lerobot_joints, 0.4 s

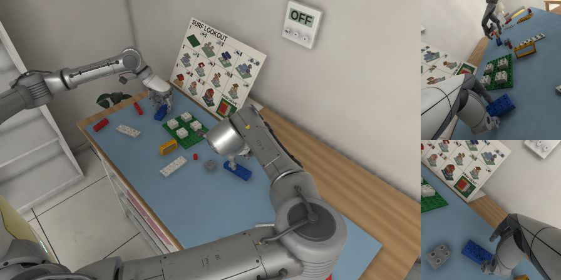R joints 79 53 -78 95 -124 64 -113, 680 -136 870, 0 -1 -100, 100 3 0, 27, tips 14 20 134, 16 81 135, 7 47 80, -11 44 71. L joints 50 51 -38 83 90 -69 -38, 713 277 833, 0 0 -100, -38 93 0, 17, tips 15 -27 134, 17 -73 136, 7 -47 80, -11 -44 71. Torso joints 655. Base. Camera 182 -453 1585, 51 46 -73, 66 -75 0
{"right_j1.pos": 78.6, "right_j2.pos": 52.6, "right_j3.pos": -77.9, "right_j4.pos": 95.1, "right_j5.pos": -124.3, "right_j6.pos": 63.6, "right_j7.pos": -112.8, "right_grip.pos": 26, "right_thumb_x.pos": 13.6, "right_thumb_y.pos": 20.5, "right_thumb_z.pos": 134.1, "right_index_x.pos": 16.2, "right_index_y.pos": 81.4, "right_index_z.pos": 135.0, "right_middle_x.pos": 6.8, "right_middle_y.pos": 46.8, "right_middle_z.pos": 79.8, "right_ring_x.pos": -11.0, "right_ring_y.pos": 43.7, "right_ring_z.pos": 70.9, "left_j1.pos": 49.5, "left_j2.pos": 50.8, "left_j3.pos": -38.2, "left_j4.pos": 83.4, "left_j5.pos": 89.8, "left_j6.pos": -69.4, "left_j7.pos": -38.2, "left_grip.pos": 16, "left_thumb_x.pos": 14.7, "left_thumb_y.pos": -27.1, "left_thumb_z.pos": 134.0, "left_index_x.pos": 16.7, "left_index_y.pos": -73.0, "left_index_z.pos": 135.6, "left_middle_x.pos": 6.8, "left_middle_y.pos": -47.2, "left_middle_z.pos": 80.0, "left_ring_x.pos": -10.7, "left_ring_y.pos": -43.8, "left_ring_z.pos": 70.9, "t1.pos": 655.3, "forward.pos": 0.0, "left.pos": 0.0, "turn_left.pos": 0.0}

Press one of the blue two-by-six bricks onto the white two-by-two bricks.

{"right_j1.pos": 78.6, "right_j2.pos": 52.6, "right_j3.pos": -77.9, "right_j4.pos": 95.2, "right_j5.pos": -124.3, "right_j6.pos": 63.6, "right_j7.pos": -112.8, "right_grip.pos": 27, "right_thumb_x.pos": 13.5, "right_thumb_y.pos": 20.6, "right_thumb_z.pos": 134.1, "right_index_x.pos": 16.2, "right_index_y.pos": 81.7, "right_index_z.pos": 135.0, "right_middle_x.pos": 6.8, "right_middle_y.pos": 46.8, "right_middle_z.pos": 80.0, "right_ring_x.pos": -11.0, "right_ring_y.pos": 43.2, "right_ring_z.pos": 70.5, "left_j1.pos": 49.8, "left_j2.pos": 51.2, "left_j3.pos": -38.0, "left_j4.pos": 84.0, "left_j5.pos": 89.9, "left_j6.pos": -69.8, "left_j7.pos": -37.7, "left_grip.pos": 0, "left_thumb_x.pos": 17.9, "left_thumb_y.pos": -58.4, "left_thumb_z.pos": 123.4, "left_index_x.pos": 20.8, "left_index_y.pos": -43.3, "left_index_z.pos": 124.5, "left_middle_x.pos": 6.9, "left_middle_y.pos": -47.2, "left_middle_z.pos": 74.6, "left_ring_x.pos": -10.7, "left_ring_y.pos": -43.9, "left_ring_z.pos": 66.1, "t1.pos": 655.4, "forward.pos": 0.0, "left.pos": -0.1, "turn_left.pos": 0.0}
